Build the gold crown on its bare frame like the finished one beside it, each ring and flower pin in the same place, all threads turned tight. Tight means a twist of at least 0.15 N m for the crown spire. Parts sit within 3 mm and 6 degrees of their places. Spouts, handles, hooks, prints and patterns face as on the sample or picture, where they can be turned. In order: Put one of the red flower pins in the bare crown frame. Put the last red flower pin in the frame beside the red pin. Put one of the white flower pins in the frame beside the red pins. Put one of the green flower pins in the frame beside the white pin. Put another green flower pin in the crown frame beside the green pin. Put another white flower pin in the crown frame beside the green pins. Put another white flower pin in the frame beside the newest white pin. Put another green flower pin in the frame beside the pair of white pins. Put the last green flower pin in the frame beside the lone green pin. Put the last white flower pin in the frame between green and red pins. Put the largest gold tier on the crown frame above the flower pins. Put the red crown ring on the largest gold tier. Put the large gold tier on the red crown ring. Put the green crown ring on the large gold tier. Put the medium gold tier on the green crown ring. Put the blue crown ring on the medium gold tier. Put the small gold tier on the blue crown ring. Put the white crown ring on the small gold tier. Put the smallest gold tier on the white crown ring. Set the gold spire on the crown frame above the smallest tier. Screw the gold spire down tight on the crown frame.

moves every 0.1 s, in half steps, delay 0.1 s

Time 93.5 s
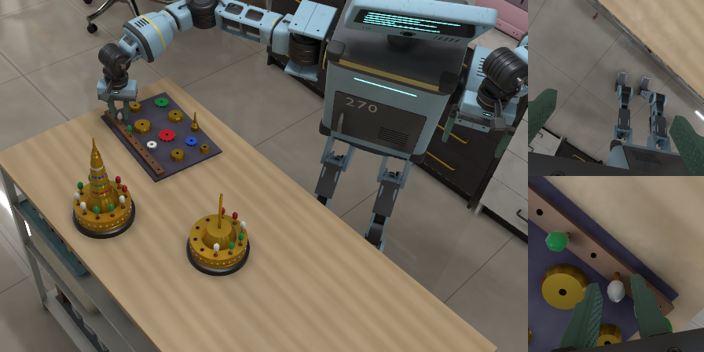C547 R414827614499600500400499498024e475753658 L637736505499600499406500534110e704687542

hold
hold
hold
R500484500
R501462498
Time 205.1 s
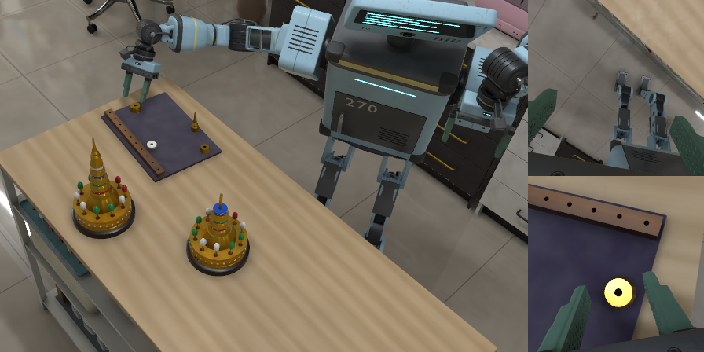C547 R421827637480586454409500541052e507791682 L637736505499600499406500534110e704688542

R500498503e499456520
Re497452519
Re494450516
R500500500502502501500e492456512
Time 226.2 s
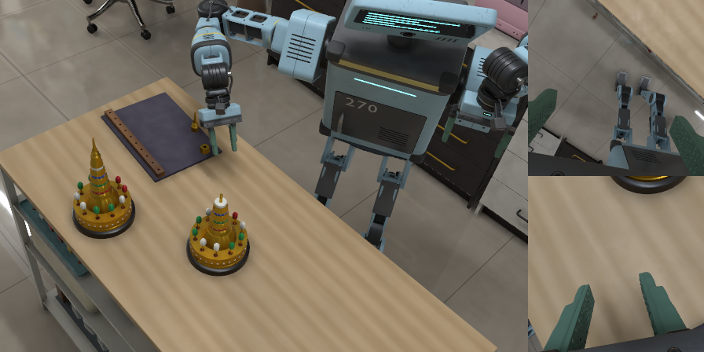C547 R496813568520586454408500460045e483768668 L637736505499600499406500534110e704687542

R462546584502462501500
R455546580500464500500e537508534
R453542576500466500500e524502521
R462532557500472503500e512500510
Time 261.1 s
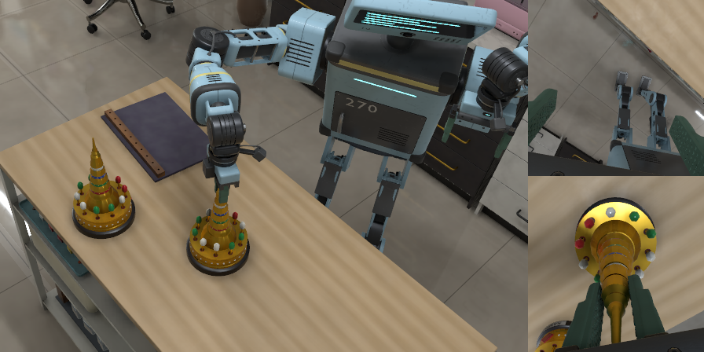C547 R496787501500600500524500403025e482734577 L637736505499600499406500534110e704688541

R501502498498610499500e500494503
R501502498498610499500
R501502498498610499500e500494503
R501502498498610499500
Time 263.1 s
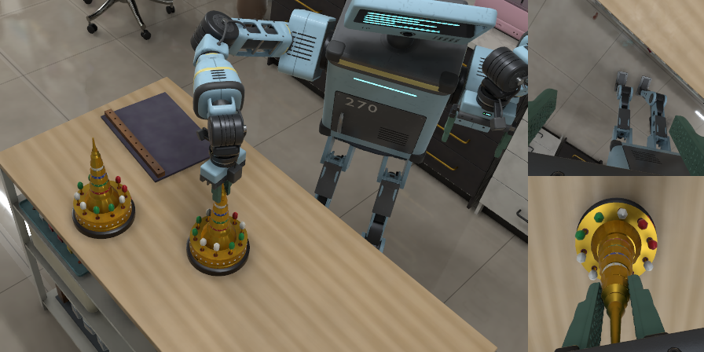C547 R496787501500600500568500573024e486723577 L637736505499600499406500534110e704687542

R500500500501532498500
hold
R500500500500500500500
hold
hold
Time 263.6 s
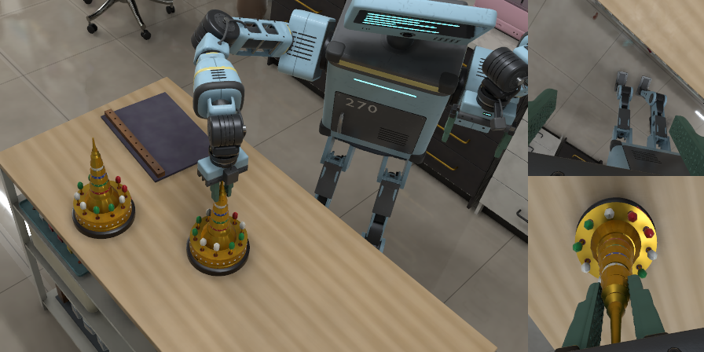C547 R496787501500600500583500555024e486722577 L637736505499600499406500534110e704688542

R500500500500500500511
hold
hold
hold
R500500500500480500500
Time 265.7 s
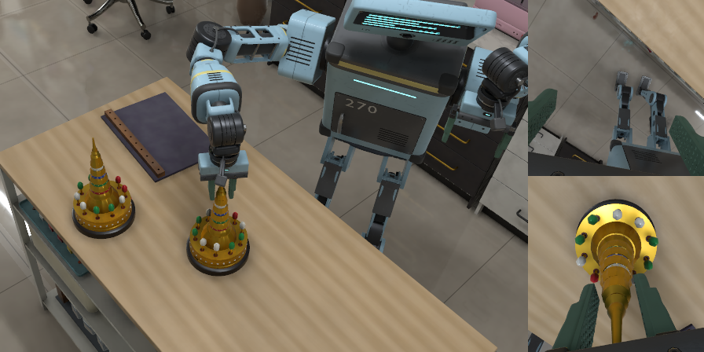C547 R496787501500600500405500470035e482731577 L637737505500600500406500534110e704688541

R499502502502390501500
R500500500500390500500e497512500
R500500500500390500500
R500502500500390500500
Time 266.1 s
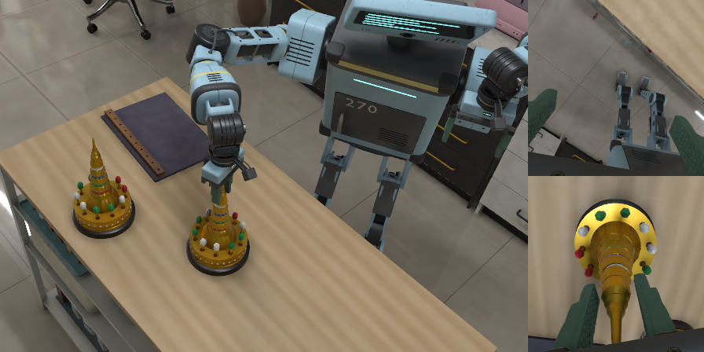C547 R497787501500600500458500409035e482733577 L637736505499600499406500534110e704688542

R500500500500390500500e498510499
R500500500500390500500
R498500499499390502500e498508499
R500502500499390502500
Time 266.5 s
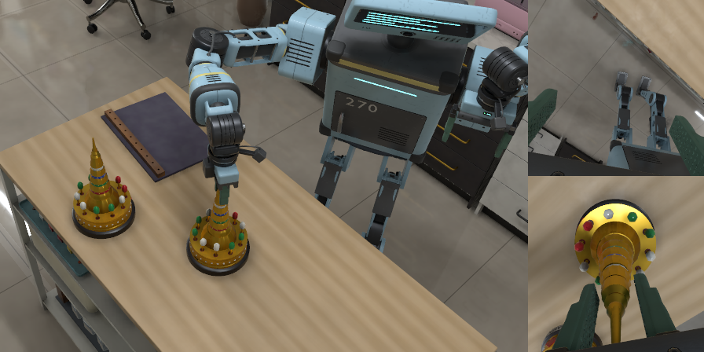C547 R496787501501600500539500408035e482735577 L637736505499600499406500534110e704687542

R500500500500390500500e498510499
R500500500500396500500
R500500500502402501500
R500500500502428501500e501506496
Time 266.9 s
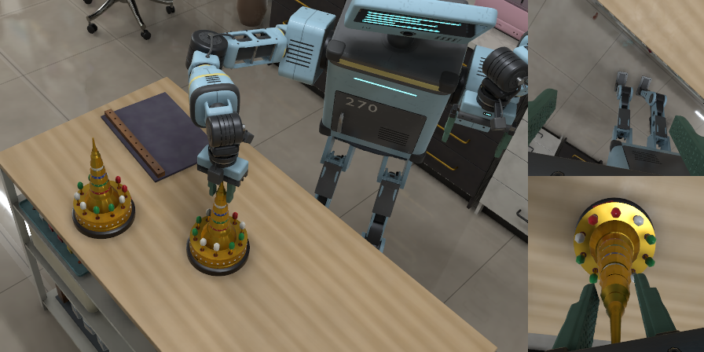C547 R496787501501600500594499465035e481737577 L637736505499600499406500534110e704687542

R500500500500466500500
hold
hold
R500500500500502500465
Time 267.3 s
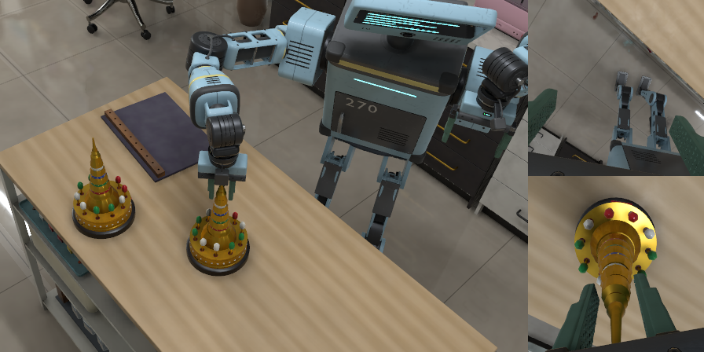C547 R496787501500600500600500498035e481737576 L637736505499600499406500534110e704687542

hold
hold
hold
R500500500500520500500
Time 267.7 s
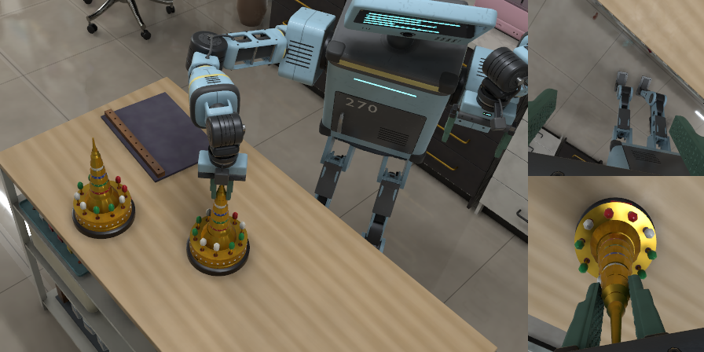C547 R496787501500600500600500498025e481737576 L637736505499600499406500534110e704687542

R500502500500556500500
R500502500500586500500e504478501
R500502500500602500500
R500502500500610500500
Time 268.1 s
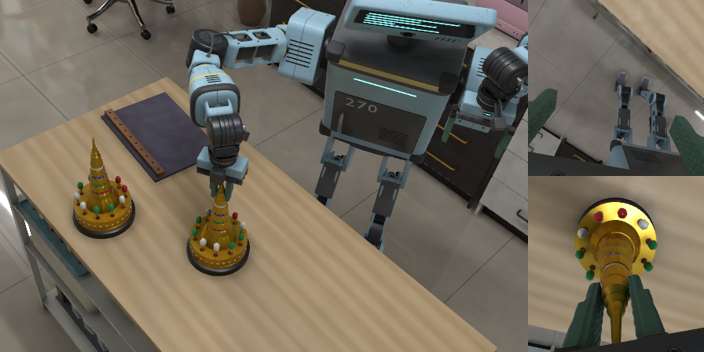C547 R496787501500600500592500461025e482735577 L637736505499600499406500534110e704688542

R500502500500610500500e500496503
R501502498500610500500
R501502498500610500500
R501502498498608499500e502492501
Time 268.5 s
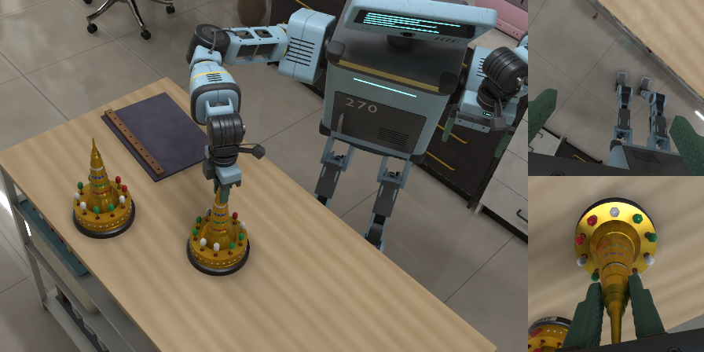C547 R496787501500600500533500406025e482732577 L637736505499600499406500534110e704687542

R501502498498608499500
R501502498498610499500
R501502498498610499500e500492503
R501502498498608499500e499500502
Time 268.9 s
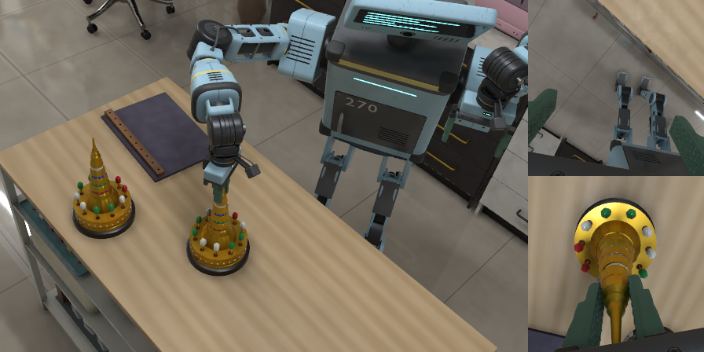C547 R496787501500600500453500412025e483729577 L637736505499600499406500534110e704687542

R501502498498606499500e498502499
R501502498498606499500
R501502498498608499500e501494498
R501502498501608498500
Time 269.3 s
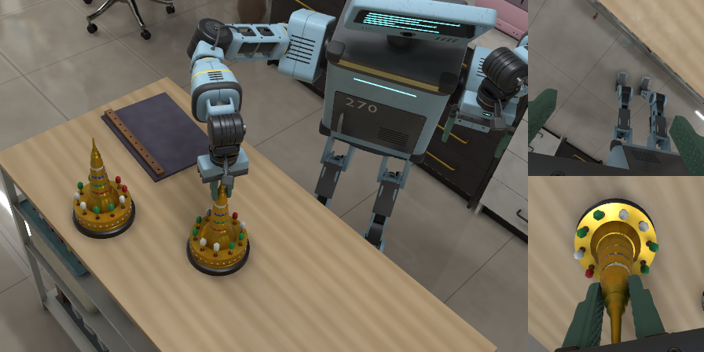C547 R496787501500600500404499473025e483729577 L637736505499600499406500534110e704688542

R501502498501610498500
R501502498498612499500e504490498
R501502498500610500500
R501502498500608500500e505492497
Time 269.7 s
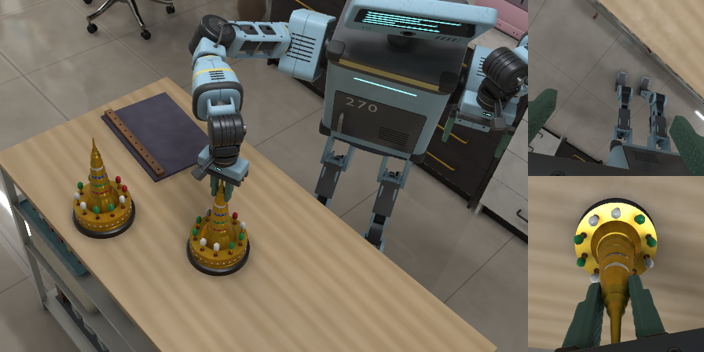C547 R496787501500600500415500553025e484726577 L637736505499600499406500534110e704687542

R501502498498610499500
R501502498498612499500
R500502497500608500500e507488498
R501502498501608498500
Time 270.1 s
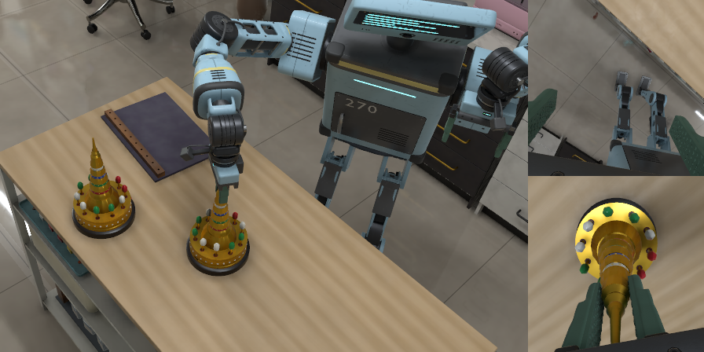C547 R497787501499600500482500598025e486723577 L637736505499600499406500534110e704688542

R501502498500610497500
R500502500500606500500e503494500
R500502500500598500500
R500502500500576500500
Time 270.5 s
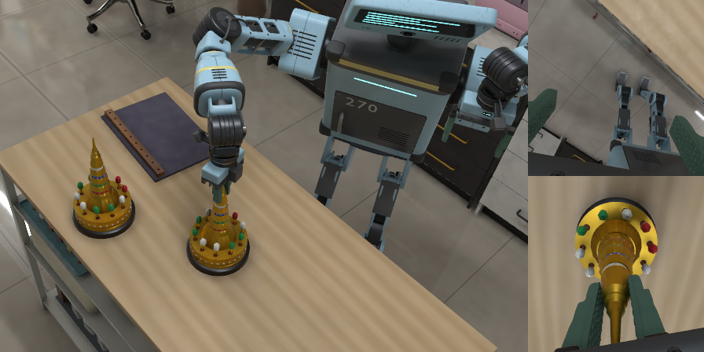C547 R497787501500600500559500581025e487721577 L637736505499600499406500534110e704687542

R500502500500538500500e501500498
hold
hold
R500502500500500500500
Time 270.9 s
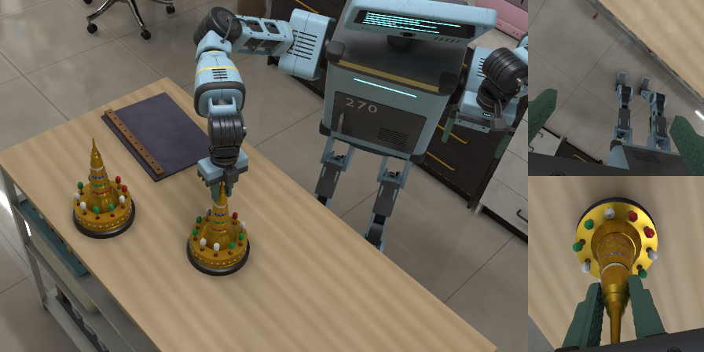C547 R496787501500600500583500555025e488720577 L637737505500600500406500534110e704688541

hold
hold
R500502500500498500511
hold
hold
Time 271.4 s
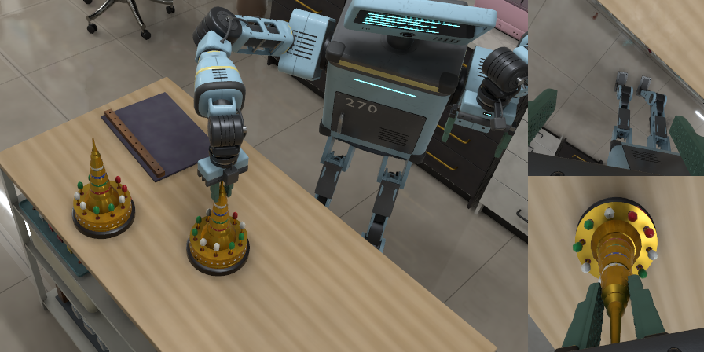C547 R496787501500600500583500555025e488720577 L637736505499600499406500534110e704688542

hold
R500498500500486500500
R500498500500454500500
R500500500500424500500
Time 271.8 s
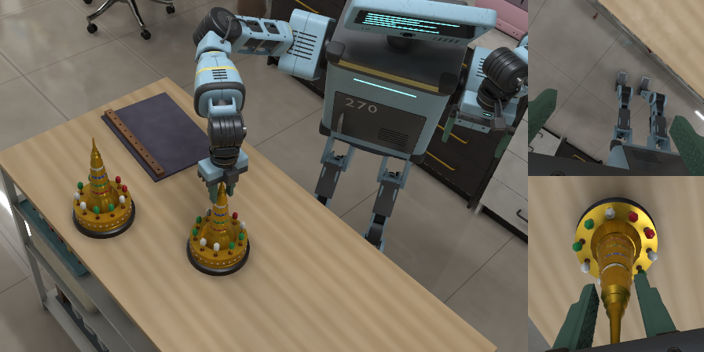C547 R497788501500600500581500559036e487720577 L637736505499600499406500534110e704688542

R500500500500406500500e490516502
R500500500500394500500
R498500499500390500500
R500502500500390500500e492518501
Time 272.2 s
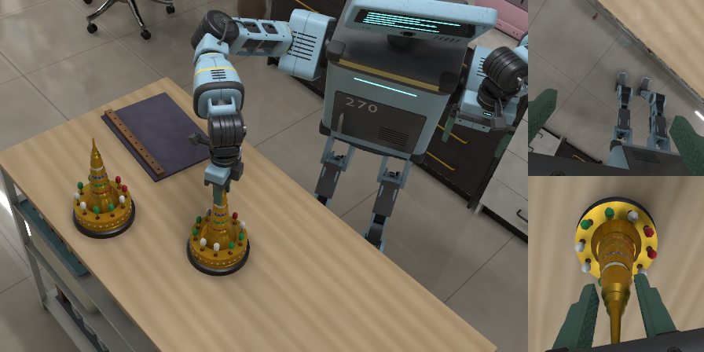C547 R497787501500600500526500597036e486723577 L637736505499600499406500534110e704687542

R500500500499392502500
R500502500499392502500
R500500500500390500500e494514500
R500500500500390500500
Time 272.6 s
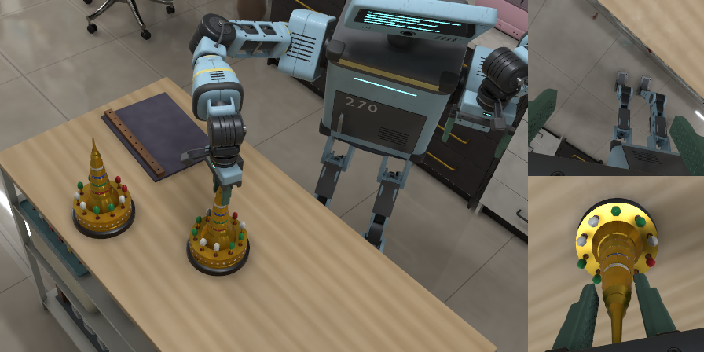C547 R497787501500600500447500585036e485726577 L637736505499600499406500534110e704687542

R500500500500390500500e492518501
R500496500499392502500
R499502502499390502500
R500504500500390500500e496510499
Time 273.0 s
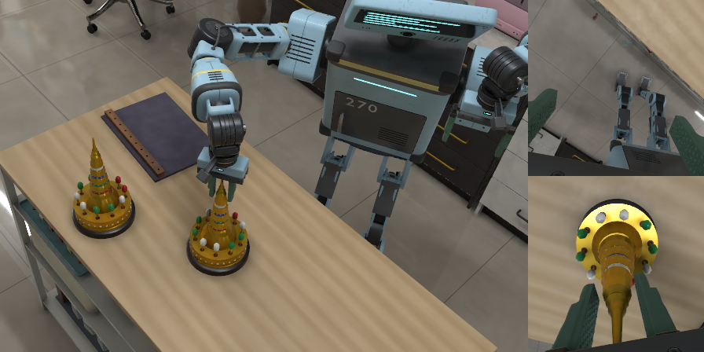C547 R496787501500600500402500517036e483729577 L637736505499600499406500534110e704687542

R500500500500390500500
R500500500500390500500e496514499 Le500500500
R500496500499390502500
R500502500499392502500
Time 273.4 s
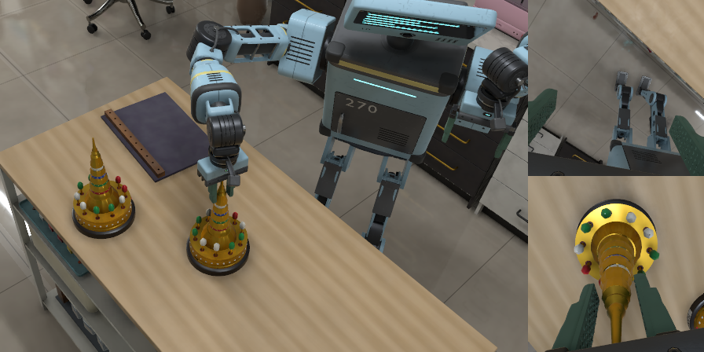C547 R497787501500600500421500439036e482731577 L637736505499600499406500534110e704688542

R500502500500392500500e497514497
R500500500500390500500
R500500500502390501500
R498498499499390502500e498508499
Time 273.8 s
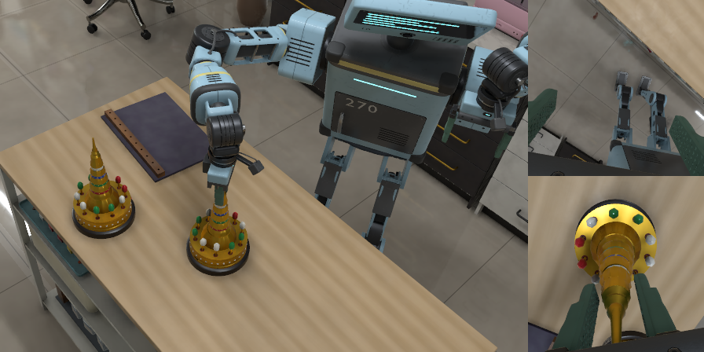C547 R496788501501600500492500400036e482733577 L637737505499600500406500534110e704688542

R500500500500390500500
R500502500500392500500
R501500498500392500500e498512499
R500500500500396500500
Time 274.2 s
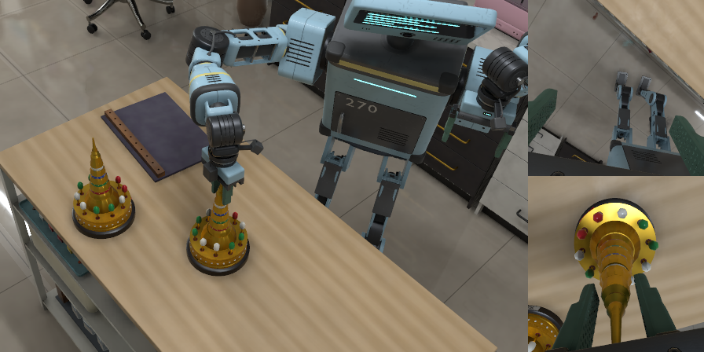C547 R496787501501600500568499426036e482734577 L637736505499600499406500534110e704688542

R500500500500408500500
R500502500500434503500
R500500500499466502500
hold
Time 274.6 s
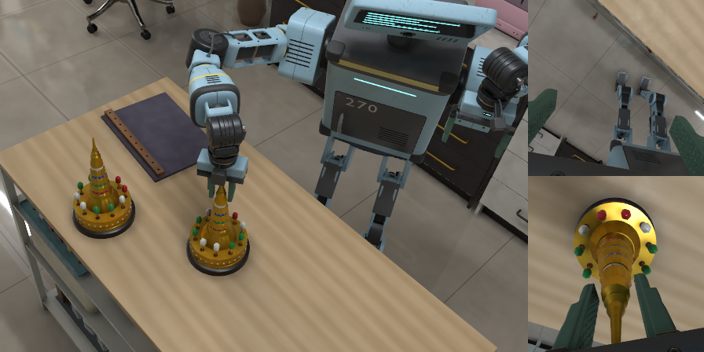C547 R496787501500600500599500484036e482736577 L637736505499600499406500534110e704687542

R500500500
R500500500500502500464
hold
hold
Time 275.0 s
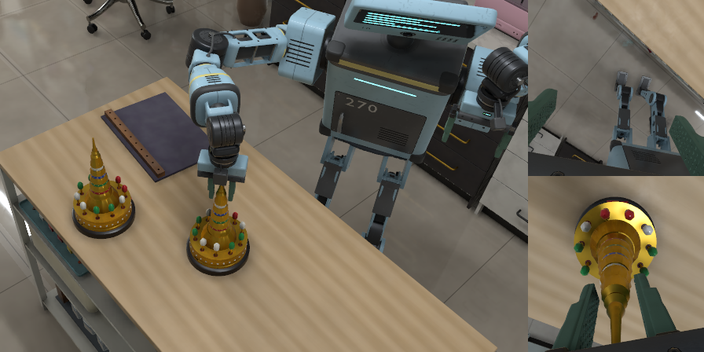C547 R496787501500600500599500488035e481735577 L637736505499600499406500534110e704687542

hold
R500500500500514500500e500504497
R500500500501546498500
R500502500501576498500
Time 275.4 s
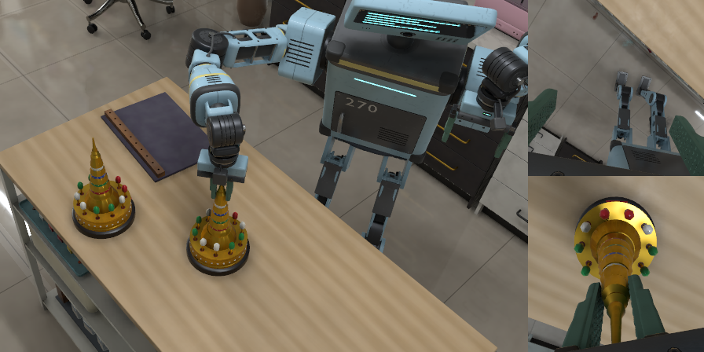C547 R496787501500600500599500484025e481736577 L637736505499600499406500534110e704687542

R500502500500596500500e500500500
R500502500500606500500
R500502500501610498500
R500502500501610498500e502494501
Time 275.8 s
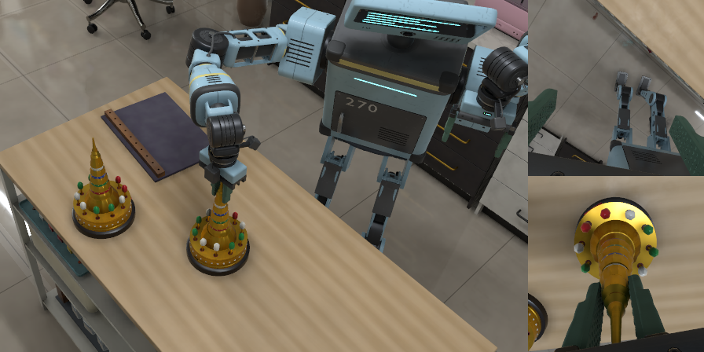C547 R496787501500600500567500426025e482735577 L637736505499600499406500534110e704687542

R501502498500610500500
R501502498500610500500
R503502500498610499500e500492503
R501502498498610499500
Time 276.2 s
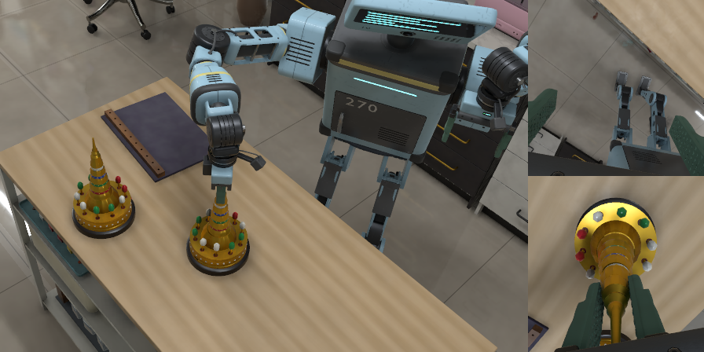C547 R496787501500600500490500400025e482732577 L637736505499600499406500534110e704687542

R501502498500610500500e500498503
R501502498500610500500
R500502500500610500500
R500502500500610500500e503490500
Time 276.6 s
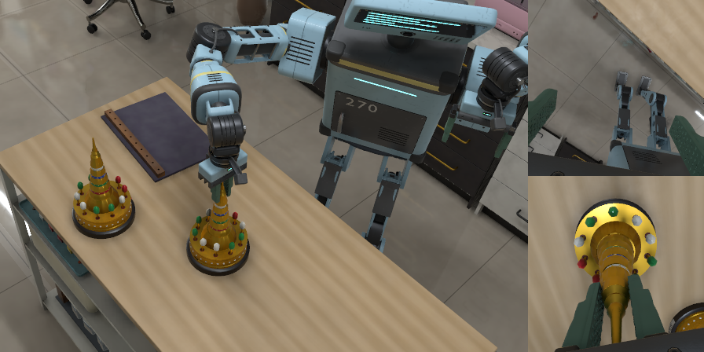C547 R496787501500600500420500440024e482731577 L637736505499600499406500534110e704687542

R500502500500612500500
R500502500500612500500
R500502500498610499500e501494498
R503502500498612499500
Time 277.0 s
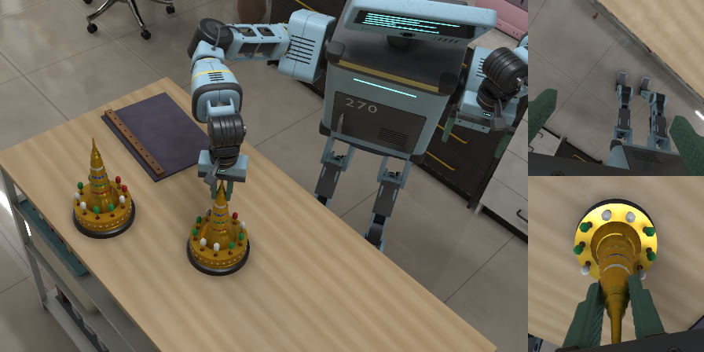C547 R496788501499600500402499518024e484728577 L637736505499600499406500534110e704688542

R503502500501610498500
R503500500501610498500e505490497
R501500498500612500500
R501500498498612499500
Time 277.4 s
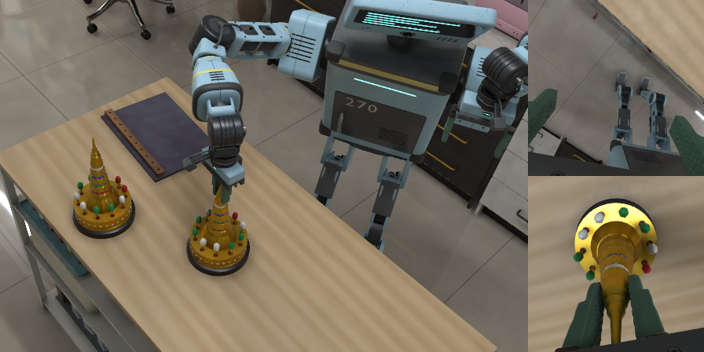C547 R496788501499600500447499585024e484726577 L637736505499600499406500534110e704687542

R501500498498612499500e506488500
R501500498498610499500
R501500498498610499500e504490501
R501500498498606499500
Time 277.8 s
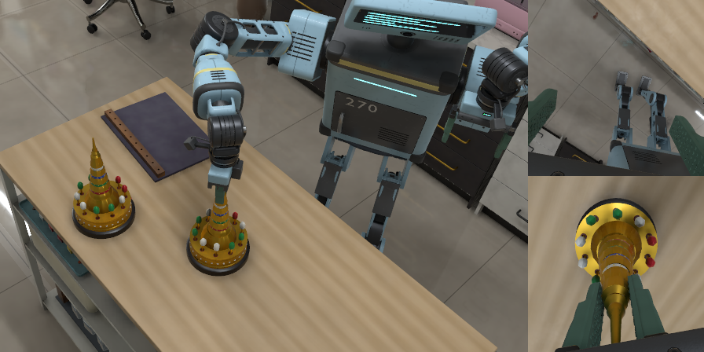C547 R496788501499600500527500596024e486723577 L637737505500600500406500534110e704687541

R498500499501596498500
R500500500501568498500
R500500500500534500500
R500500500
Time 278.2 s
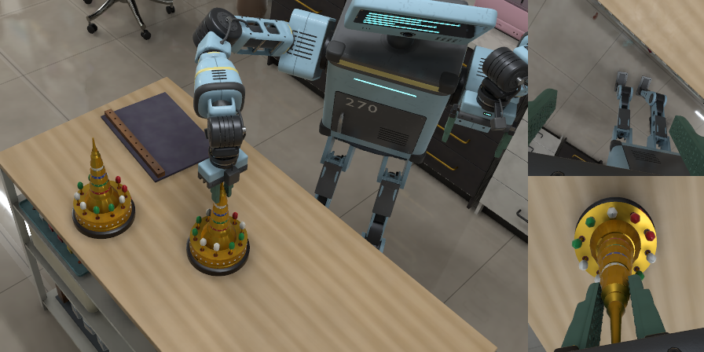C547 R497788501500600501581499559025e488720576 L637736505499600499406500534110e704687542

hold
hold
R500500500500508500500
R500500500500516500500e497504500
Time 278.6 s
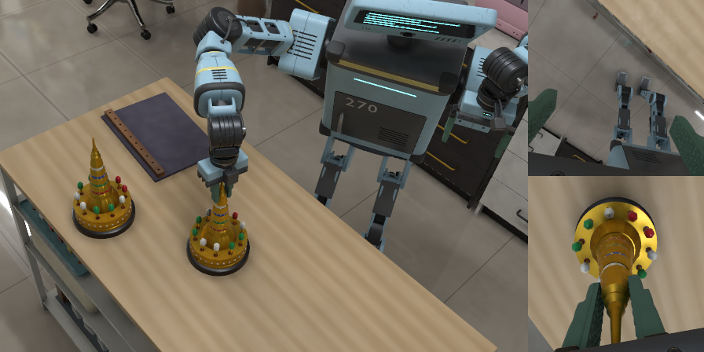C547 R497788501500600500583500555025e488720577 L637736505499600499406500534110e704687542

hold
hold
R500500500500502500500
hold
R500500500500502500511
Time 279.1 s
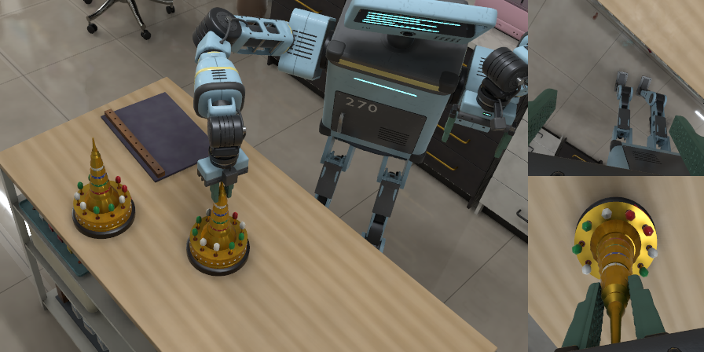C547 R497788501500600500587500550025e487721577 L637736505499600499406500534110e704687542

hold
hold
hold
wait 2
R494494510500500500534
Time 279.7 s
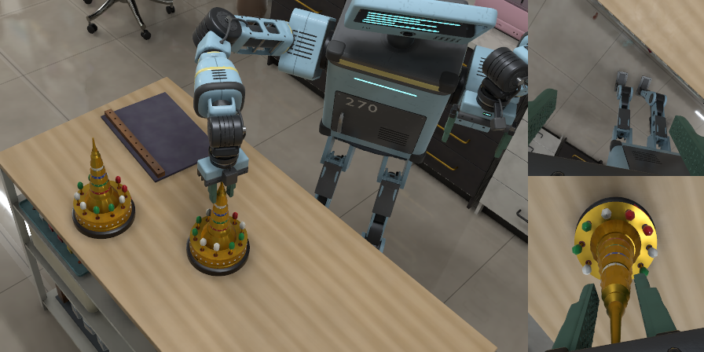C547 R497788501500600500587500549036e487721577 L637736505499600499406500534110e704687542

R486486525
R475476547
R465470565
R459468575
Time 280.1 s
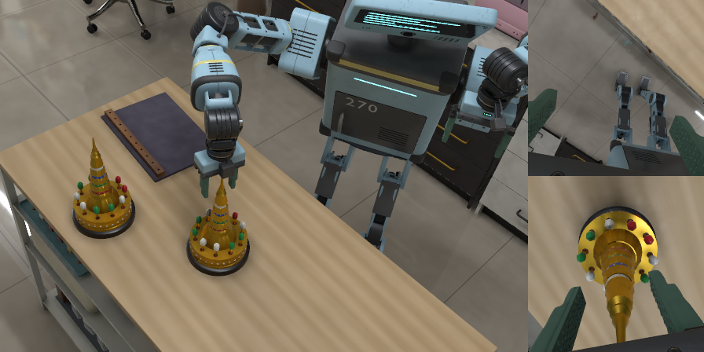C547 R493785506500600500587500549069e485719582 L637736505499600500406500534110e704687542

R459472578
R460474577e469508579
R461476572e473514574
R470482553
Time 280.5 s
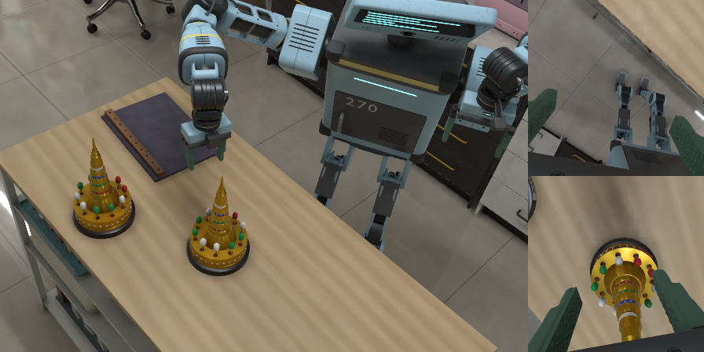C547 R484778523500600500587500549070e477718600 L637736505499600499406500534110e704687542

R481490534
R491494516
hold
hold
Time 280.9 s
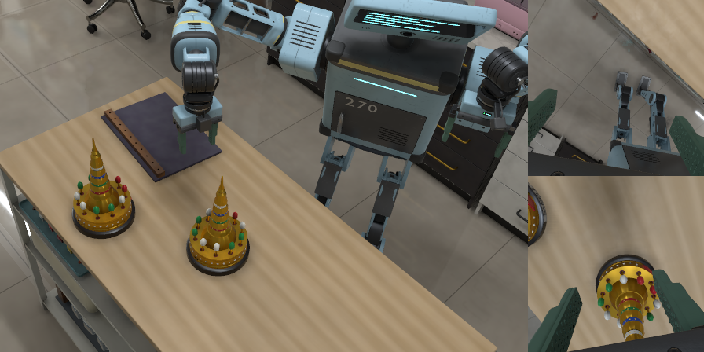C547 R479775531500600500587500549070e475720609 L637736505499600499406500534110e704687542

hold
hold
hold
hold
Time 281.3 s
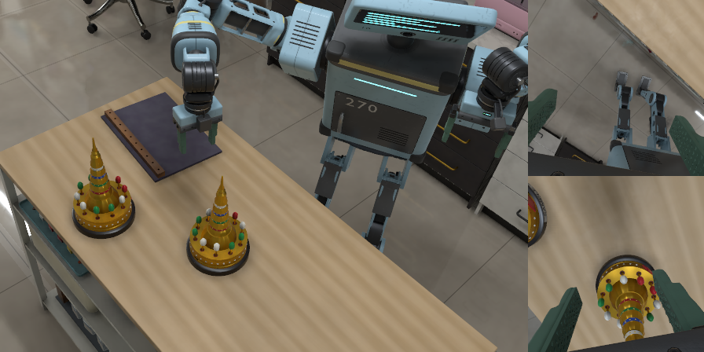C547 R479775531500600500587500549070e475720609 L637736505499600499406500534110e704687542

hold
hold
hold
hold
